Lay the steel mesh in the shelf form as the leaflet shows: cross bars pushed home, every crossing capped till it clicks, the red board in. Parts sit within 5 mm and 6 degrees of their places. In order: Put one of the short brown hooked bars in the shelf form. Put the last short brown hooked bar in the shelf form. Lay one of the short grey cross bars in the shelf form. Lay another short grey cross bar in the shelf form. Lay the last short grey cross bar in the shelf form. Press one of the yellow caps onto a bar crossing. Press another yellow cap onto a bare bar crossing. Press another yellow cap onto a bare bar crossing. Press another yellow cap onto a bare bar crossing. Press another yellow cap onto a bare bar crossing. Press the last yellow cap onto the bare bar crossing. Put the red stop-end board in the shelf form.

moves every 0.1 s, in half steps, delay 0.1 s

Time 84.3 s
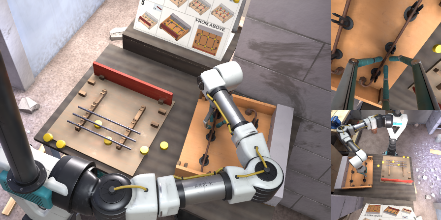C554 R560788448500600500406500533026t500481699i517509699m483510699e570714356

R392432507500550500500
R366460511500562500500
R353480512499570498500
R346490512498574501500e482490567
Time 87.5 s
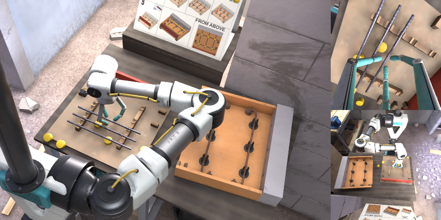C554 R460800455500600499543501590029t500479700i518510699m482510699e540716411

hold
Rt500505500i496498500m504498500
hold
Rt500505500i496498500m504498500
Rt500505500i496498500m504498500
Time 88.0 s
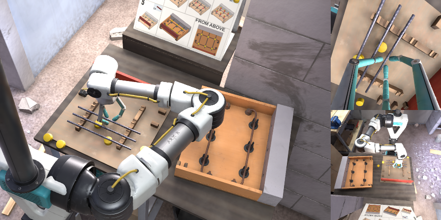C554 R460800455500600499543501590019t500485699i514508699m486508699e540716411

Rt500505500i496498500m504498500
Rt500505500i496498500m504498500
Rt500505500i496498500m504498500
Rt500500499i496497500m504497500
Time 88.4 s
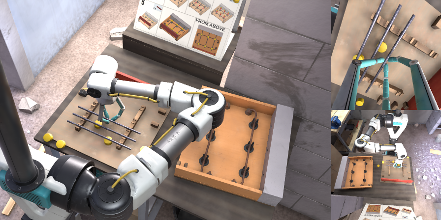C554 R460800455500600499543501590010t500489700i510507700m490507700e540716411

Ri496497500m504497500
Ri495496500m504496500
Ri495496500m505497500
Ri498498499m502498499
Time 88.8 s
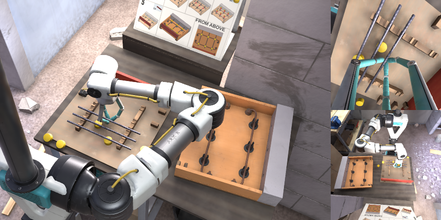C554 R460800455500600499543501590005t500487699i506504701m494504700e540716411

Rt500505499i494496497m506496497
Rt500506498i493495496m507496496
R497494499t500506498m507496497
R497478499i493496497m507496497
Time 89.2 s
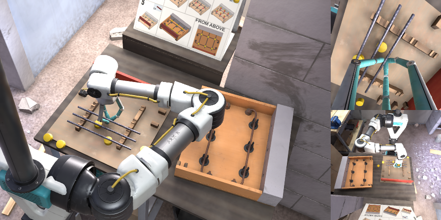C554 R460800455500600499543501590003t500488699i505503699m495503699e540716411

R499456498i493496497
R499424498
R502398496e506442491
R517386490e515434479
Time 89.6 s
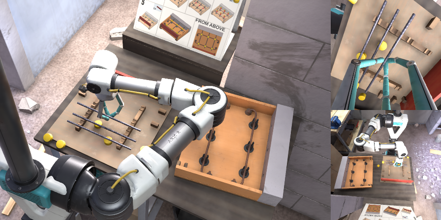C554 R461790455500600500543501590002t500488699i505503699m495503699e541711410

R540392481499498498500e533436459
R573416465500496500500
R601444450
R623472441500496500500
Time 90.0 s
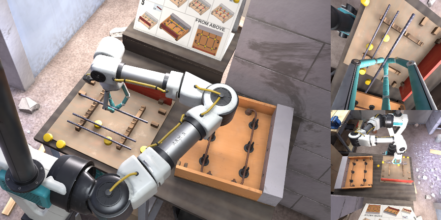C554 R471775450500600500542500591002t500489699i505503699m495503699e549702400

R635486437499496498500
R636494436499494498500
R635498434e567516361
R635498434499494498500e559514354
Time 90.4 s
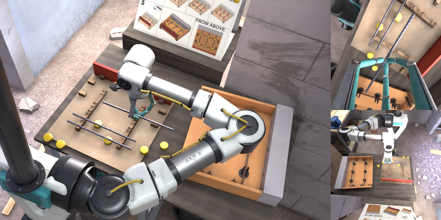C554 R495773439499600500539500592002t500489699i505503699m495503699e563705378

R635498434e548514352
R635498434499494498500
R637496436
R637496436499494498500
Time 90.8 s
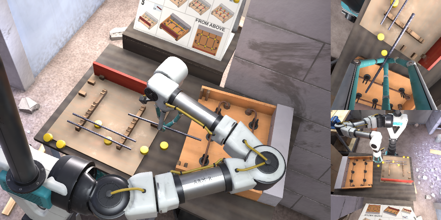C554 R519773429499600500536500593002t500489699i505503699m495503699e570707353

R637496436
R638498435499494498500
R637498433
R635498434499496498500
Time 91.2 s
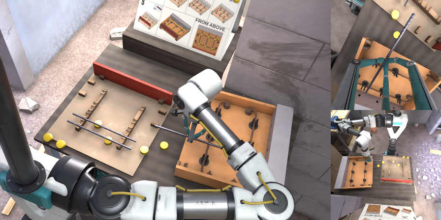C554 R543773418499600500533500594002t500489699i505503699m495503699e571711331

R630504437499496498500
R614524445499496498500
R591544457499496498500
R558552472
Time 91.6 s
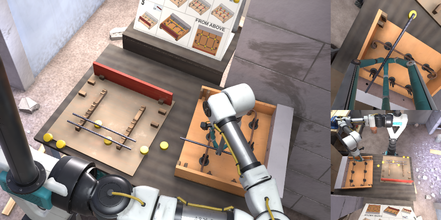C554 R564777409499600500531500595002t500489699i505503699m495503699e569714317

R528550485
R509532495
hold
R497502499501500497500
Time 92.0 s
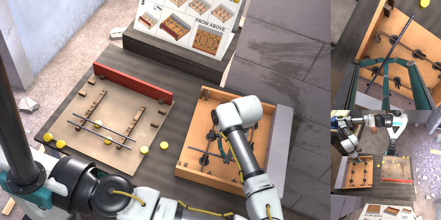C554 R568784407500600500530501595002t500489699i505503699m495503699e569715315

R496498498
hold
hold
R497504499
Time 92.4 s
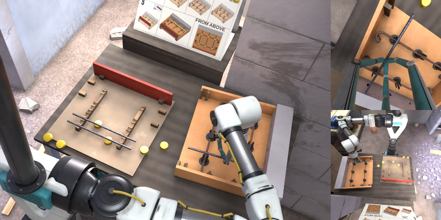C554 R568784407500600500530500595002t500489699i505503699m495503699e568715315

R497512499
R497524499499500498500
R497532499
R497534499
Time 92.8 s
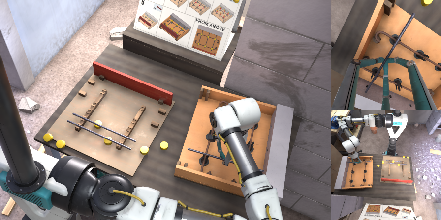C554 R568788407501600499530500595002t500489699i505503699m495503699e569716315

R497532499
R497524499
R499516498
R504508495
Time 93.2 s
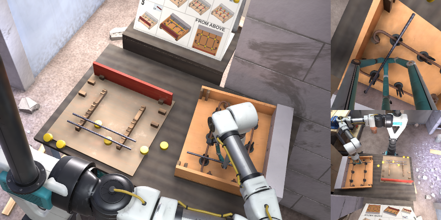C554 R568793407501600499530501595002t500489699i505503699m495503699e569716315

R513500494
R524496490
R534496486
R536498485
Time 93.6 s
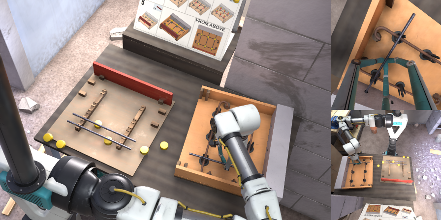C554 R572794405501600499531500595002t500489699i505503699m495503699e568716314

R532498487
R523498491
R515498493
R507498496
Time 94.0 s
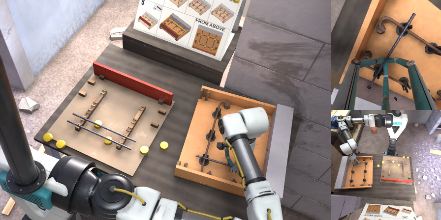C554 R577794404501600499530500595001t500489699i505502699m495503699e568716312

hold
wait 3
R497494499t500501499i497499498m502499498
Rt500497501i505503500m495503500
R497490499t500494501i510506500m490506501
